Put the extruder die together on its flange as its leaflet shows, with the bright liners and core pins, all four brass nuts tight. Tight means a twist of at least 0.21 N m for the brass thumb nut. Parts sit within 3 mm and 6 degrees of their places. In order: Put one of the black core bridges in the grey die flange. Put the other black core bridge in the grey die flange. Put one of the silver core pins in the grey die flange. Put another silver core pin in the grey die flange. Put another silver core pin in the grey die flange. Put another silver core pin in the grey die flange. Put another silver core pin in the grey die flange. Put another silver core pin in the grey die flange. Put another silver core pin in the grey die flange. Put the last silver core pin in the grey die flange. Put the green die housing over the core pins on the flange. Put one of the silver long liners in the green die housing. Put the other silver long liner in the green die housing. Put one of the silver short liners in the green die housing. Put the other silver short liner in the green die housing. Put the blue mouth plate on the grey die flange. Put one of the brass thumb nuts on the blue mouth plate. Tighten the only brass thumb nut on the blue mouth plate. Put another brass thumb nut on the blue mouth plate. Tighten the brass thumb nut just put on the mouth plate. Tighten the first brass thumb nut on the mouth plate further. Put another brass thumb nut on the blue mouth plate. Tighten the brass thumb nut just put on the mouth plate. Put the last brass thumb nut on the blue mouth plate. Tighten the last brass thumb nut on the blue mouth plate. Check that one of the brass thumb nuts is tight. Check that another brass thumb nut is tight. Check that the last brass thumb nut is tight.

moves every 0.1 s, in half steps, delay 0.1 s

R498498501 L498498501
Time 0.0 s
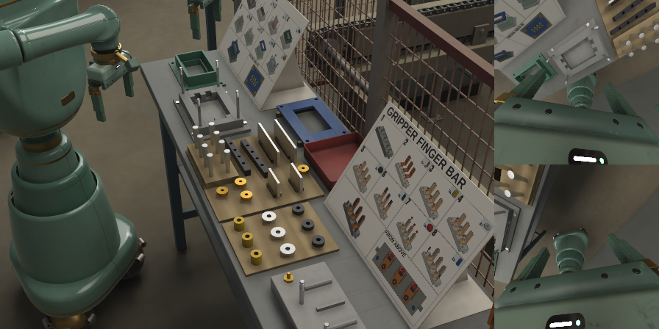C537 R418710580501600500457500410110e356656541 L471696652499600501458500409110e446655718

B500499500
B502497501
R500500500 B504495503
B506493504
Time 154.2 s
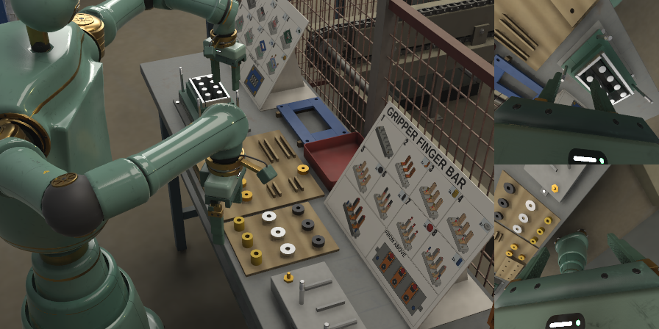C537 R488710476500600500474500403110e434657427 L483730634499600500418499557055e426680679

L516494498500460500500
L514496499500460500500
L514496499500460500500
L514496499500460500500
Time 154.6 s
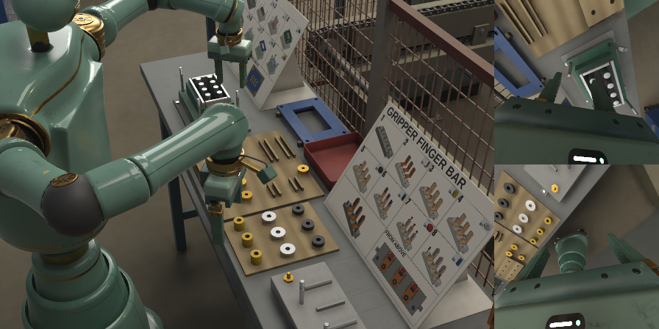C537 R488710476500600500474500403110e434657427 L486729634499600500405499530055e429680678

L516496498499460498500
L516496498499462498500
L515496500500462500500
L515498500500460500500
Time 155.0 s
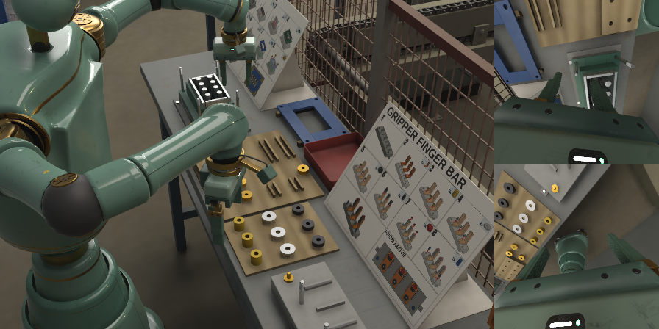C537 R488710476500600500474500403110e434657427 L490729633500600500400500501055e431679677

L514498499500460500500
L516498498500460500500e514490492
L514496499500462500500
L516496498500460500500
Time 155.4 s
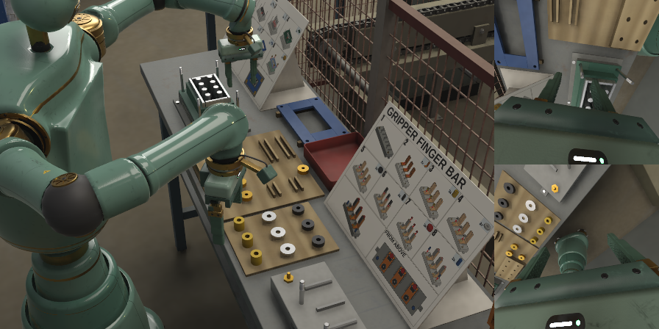C537 R488710476500600500474500403110e434657427 L493728633499600500404500472055e434678676

L514498499498460501500
L517498500498460501500
L514498499500460500500
L514498499500462500500
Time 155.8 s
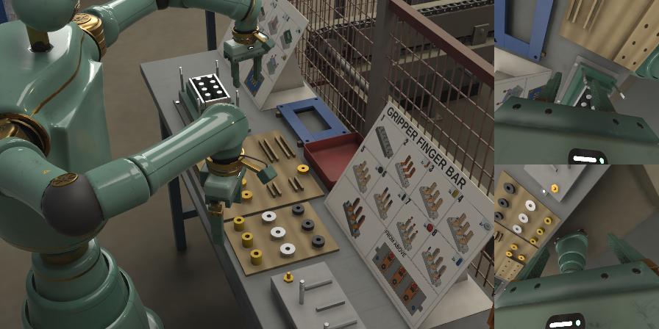C537 R488710476500600500474500403110e434657427 L497728633499600500417499445055e437677674

L514498499499462498500
L516498498499460498500
L516500498500460500500
L514500499500460500500
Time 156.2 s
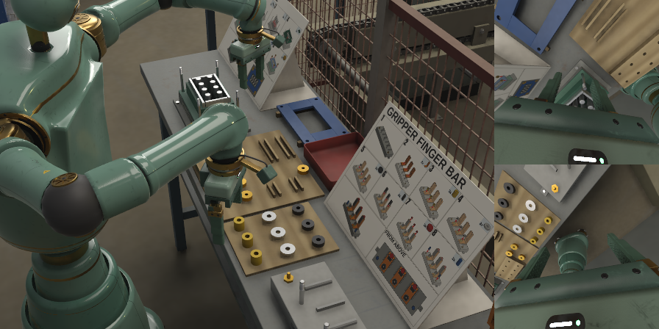C537 R488710476500600500474500403110e434657427 L500728633500600499436499423055e439677673

L514500499500460500500
L515498500500462500500
L515498500500462500500
L510498498500476500500
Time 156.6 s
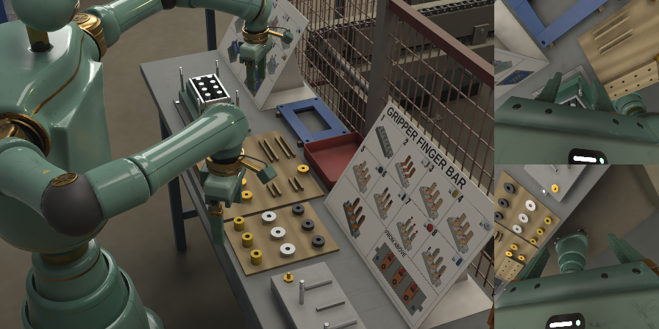C537 R488710476500600500474500403110e434657427 L504728633499600500461499408055e442676671

hold
hold
L498500501
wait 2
L506498500500482500500
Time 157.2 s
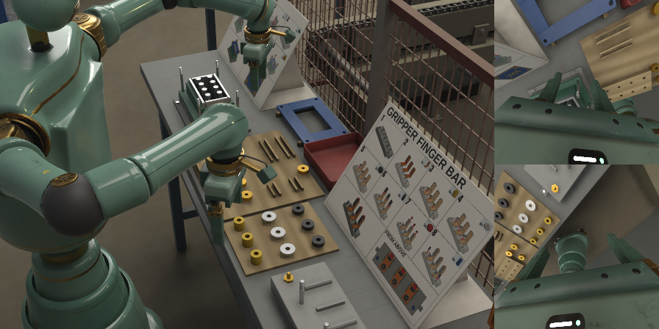C537 R488710476500600500474500403110e434657427 L504728632499600500468499405055e443676670

L513498499500466500500
L514500499500460500500
L514500499500460500500
L517500500500460500500
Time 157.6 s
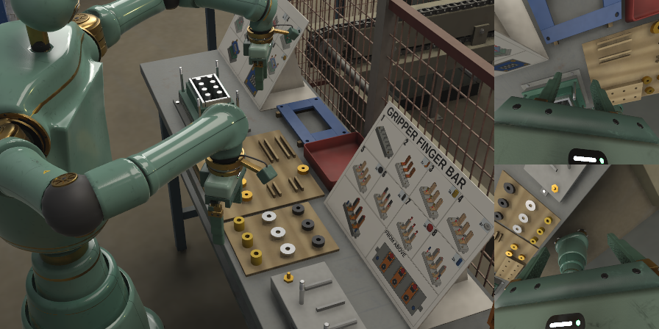C537 R488710476500600500474500403110e434657427 L507728632499600500486500401055e444675669

L516500498500460500500
L516502498499460498500
L514502499499462498500
L514502499500460500500
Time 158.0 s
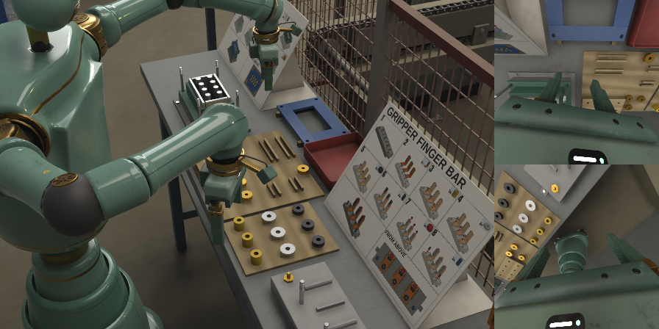C537 R488710476500600500474500403110e434657427 L510729632500600500516500401055e447674667

L514502499500460500500
L514502499500460500500
L514504499500460500500
L517504500500460500500
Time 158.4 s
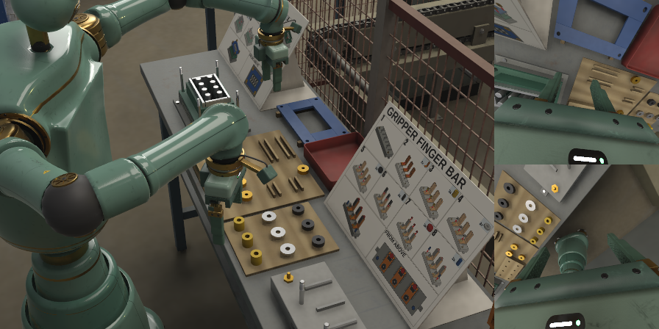C537 R488710476500600500474500403110e434657427 L514729632500600500544500410055e449674665

L517504500500462500500
L514504499500462500500
L514506499499460498500e511488489
L516506498499460498500e509492490
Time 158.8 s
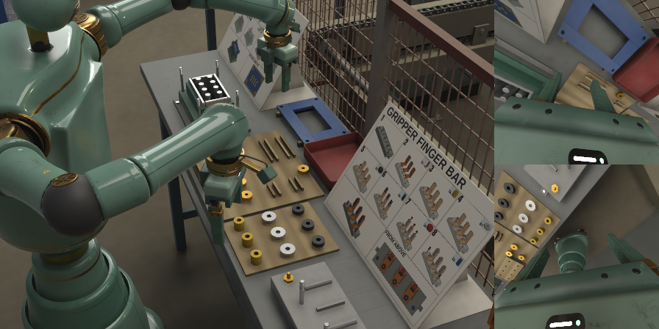C537 R488710476500600500474500403110e434657427 L517731632499600500568501427055e452673663

L516506498500460500500e512496487
L514508499500460500500
L514510499500462500500
L515512500500460500500
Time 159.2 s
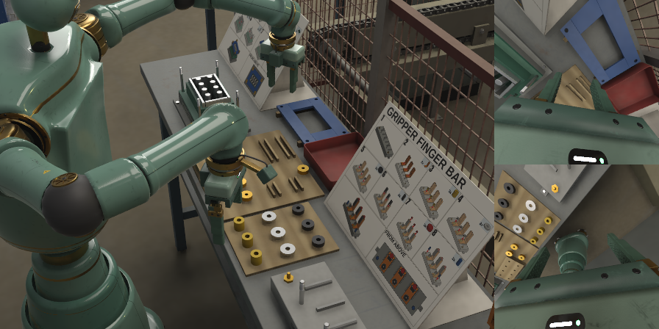C537 R488710476500600500474500403110e434657427 L521732631500600500587500450055e454672660

L517512500500460500500
L516512498499462498500
L514514499499460498500
L514518499500460500500
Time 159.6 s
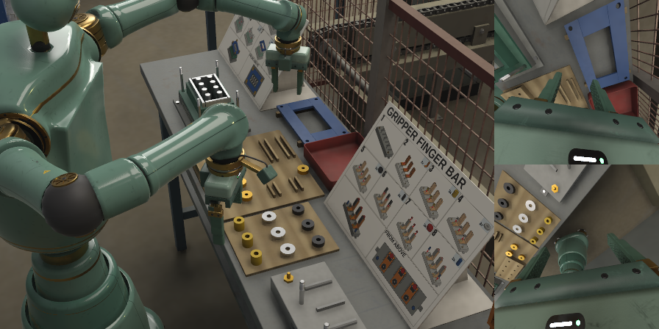C537 R488710476500600500474500403110e434657427 L524735631500600500597500477055e457672657

L514522499500460500500
L514528499500462500500
L515534500500462500500
L515548500500462500500
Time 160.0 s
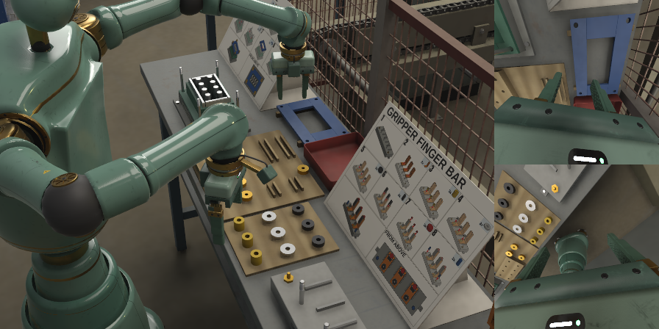C537 R488710476500600500474500403110e434657427 L528740631499600500600501507055e460674654

L514560499499464498500
L510562498499476498500
L504554500499488498500
L500534500
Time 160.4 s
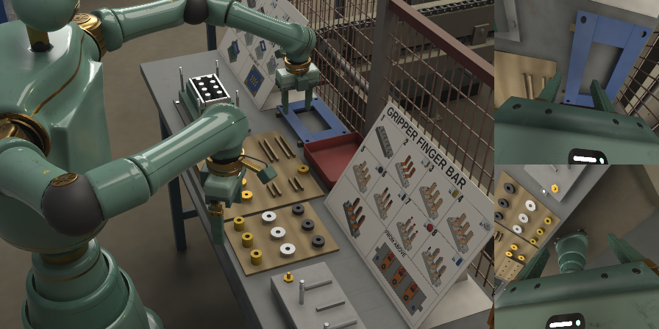C537 R488710476500600500474500403110e434657427 L530752631499600500595501531055e463679650

L500512500
L499502498
hold
hold
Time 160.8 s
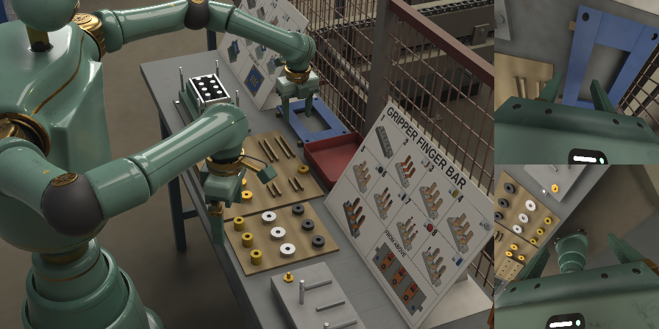C537 R488710476500600500474500403110e434657427 L531757631500600500595500533055e463682649

hold
hold
L496514501
L494528502500498500500
L496530501
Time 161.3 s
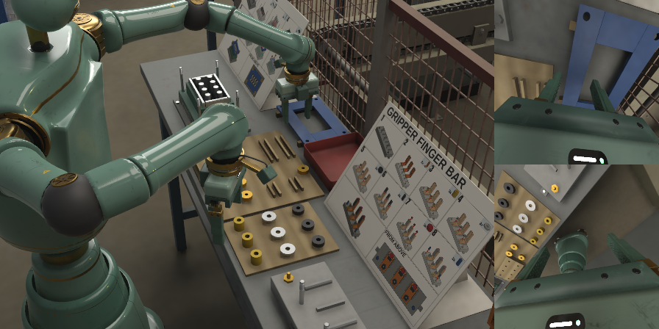C537 R488710476500600500474500403110e434657427 L530759631500600500595500533055e463682649

L498520501
hold
L500502500
hold
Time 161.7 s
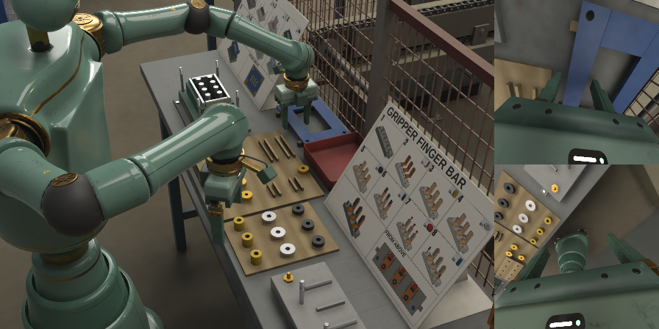C537 R488710476500600500474500403110e434657427 L530763631500600500594500533055e463685648

L498500501500500500460
L498498501500500500460
L498498501502500499462
hold
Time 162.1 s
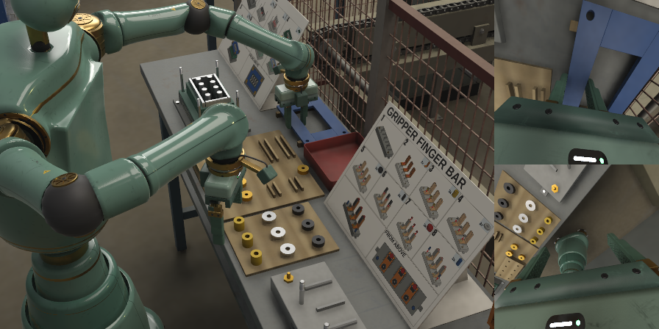C537 R488710476500600500474500403110e434657427 L530763631500600500594500533034e463685648

L500488500
L498470501
L495440498500506500500e493464514
L485412495500516500500e487448522
L479404495499526498500
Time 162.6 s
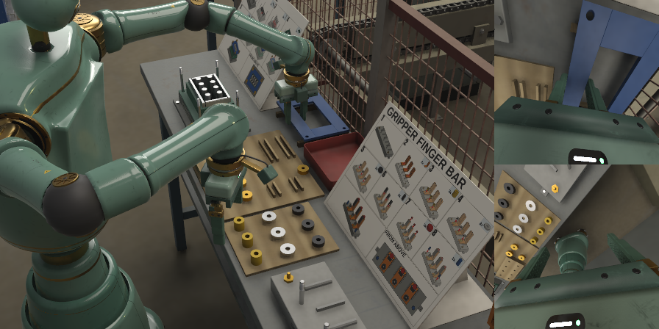C537 R488710476500600500474500403110e434657427 L530757631499600500595501532035e462681650

L474414493499534498500
L469436493500536500500
L470452495502538499500
L470460495502538499500
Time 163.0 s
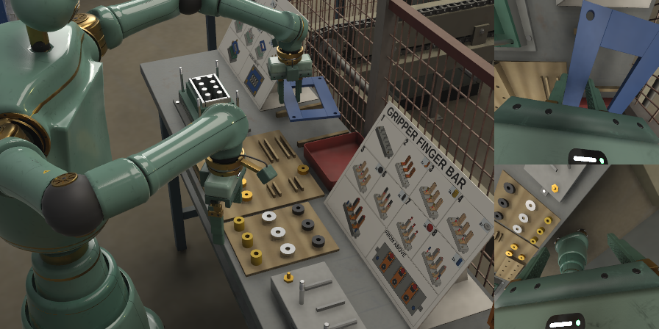C537 R488710476500600500474500403110e434657427 L525742630500600500599500513035e458673656

L470466495500538500500
L471472497499538498500
L473476496499538498500
L471478498500540500500
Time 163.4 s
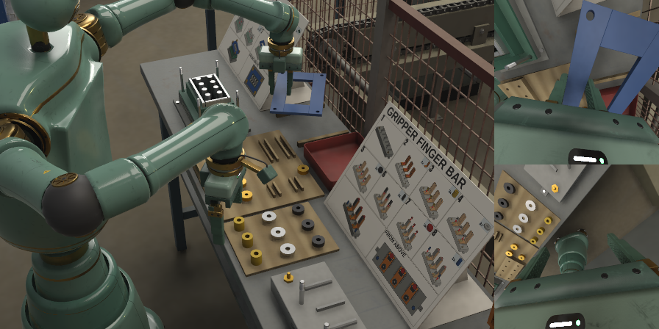C537 R488710476500600500474500403110e434657427 L519734629500600500598500482035e454671660

L473480498500540500500
L474484500499538498500
L473486502499538498500
L473488502499538498500
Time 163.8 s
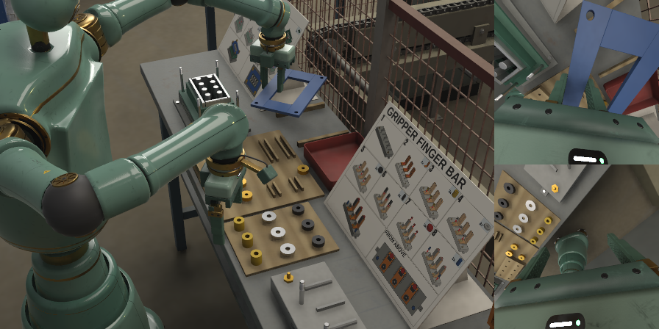C537 R488710476500600500474500403110e434657427 L513730628499600500589500454035e450670664

L475488501500536500500
L475490503500536500500
L474492506499538498500
L474494506499538498500
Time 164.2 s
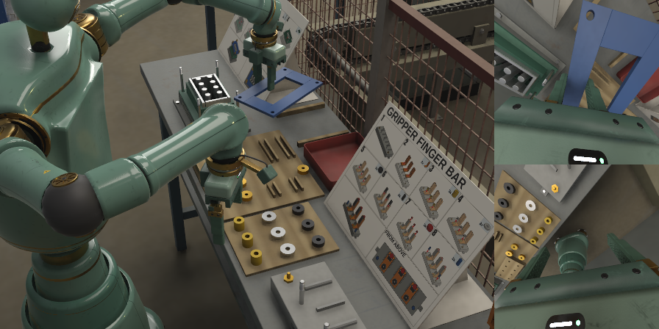C537 R488710476500600500474500403110e434657427 L508729629499600500572501431035e446671667

L474494506500536500500
L477492507500536500500
L478494509499538498500
L483496507499530498500
